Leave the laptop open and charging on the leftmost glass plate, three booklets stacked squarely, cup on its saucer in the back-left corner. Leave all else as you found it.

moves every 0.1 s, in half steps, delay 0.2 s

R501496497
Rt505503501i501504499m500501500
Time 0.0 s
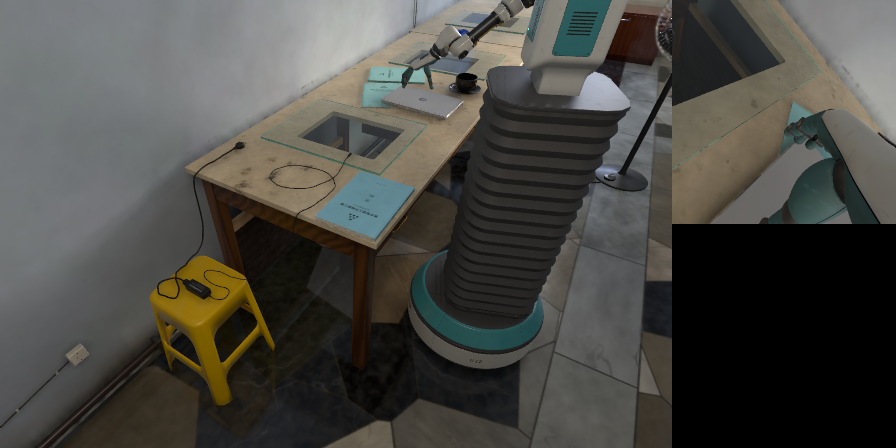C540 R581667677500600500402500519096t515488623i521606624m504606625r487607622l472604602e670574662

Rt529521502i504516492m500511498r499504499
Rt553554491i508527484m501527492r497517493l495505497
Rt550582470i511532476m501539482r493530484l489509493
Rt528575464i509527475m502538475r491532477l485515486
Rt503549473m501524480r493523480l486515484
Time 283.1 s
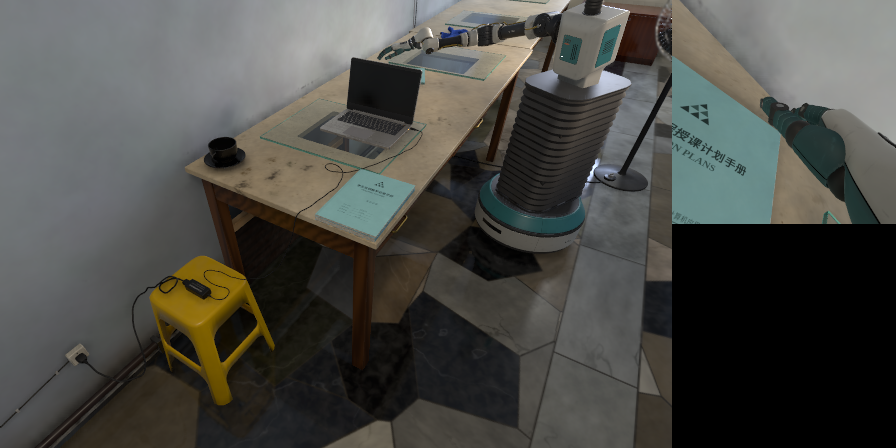C540 R568692821464593509408463515017t569588587i530616617m506624624r481616619l457599602e688653805

R472504494495502496500
R465506489492500498500
R460508485494498502500
R454508479498498508500
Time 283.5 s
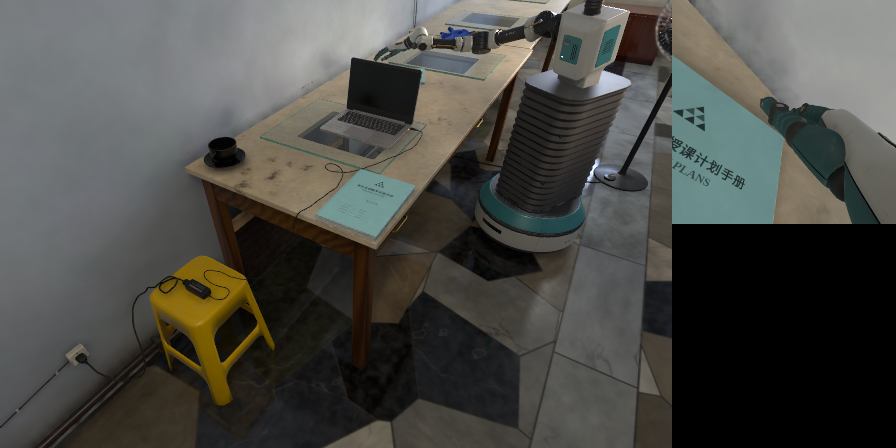C540 R562693821468594508407467516017t569588587i530616617m506624624r481616619l457599602e676659791

R457508477503498512500
R475504483
hold
R506494498501500502500
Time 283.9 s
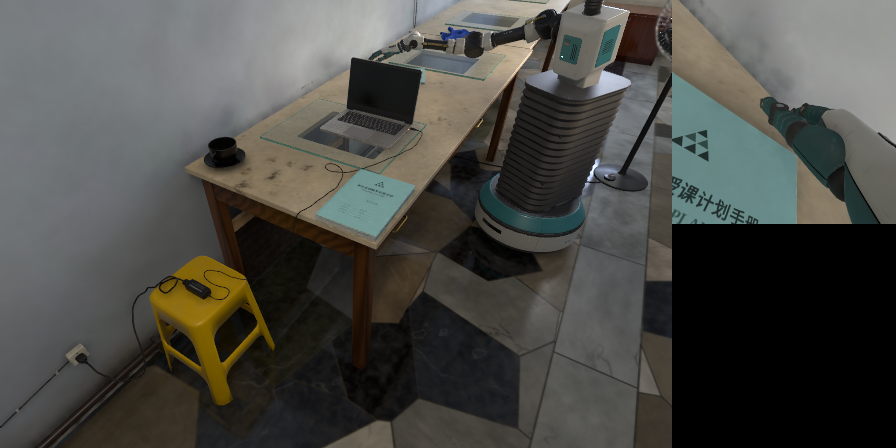C540 R553696817464593505408464515017t569588587i530616617m506624624r481616619l457599602e666656779

hold
hold
hold
hold
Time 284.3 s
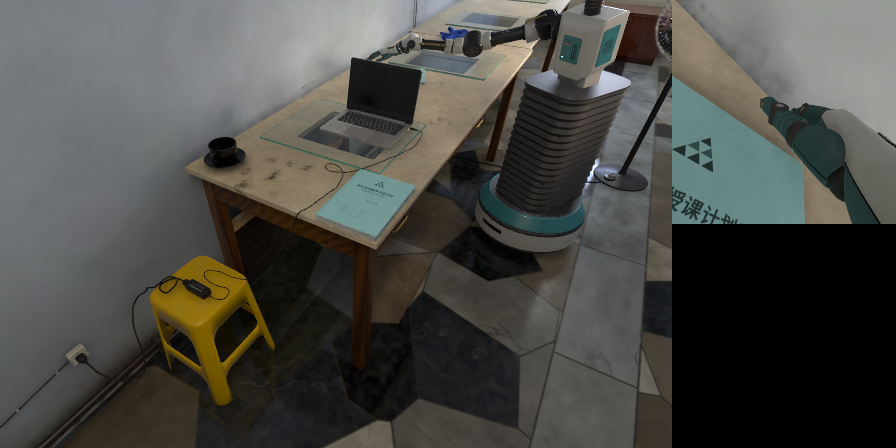C540 R551696817463593506409462514017t569588587i530616617m506624624r481616619l457599602e664654777

hold
R510492496
hold
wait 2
R508498497
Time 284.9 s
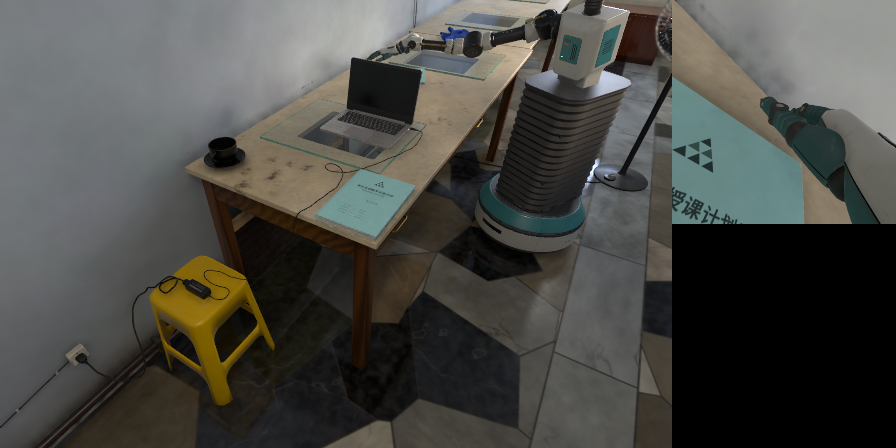C540 R551696817463593506409462514017t569588587i530616617m506624624r481616619l457599602e665655778

R508514502
R509532506
R513538501
R517534494
R522522493
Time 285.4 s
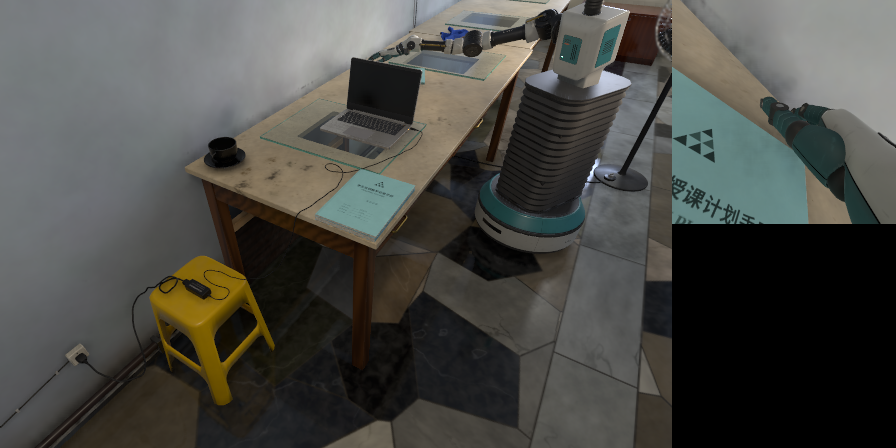C540 R552699818463593506409462514017t569588587i530616617m506624624r481616619l457599602e663652776

R528506487
R533498481
R541498472
R549496465
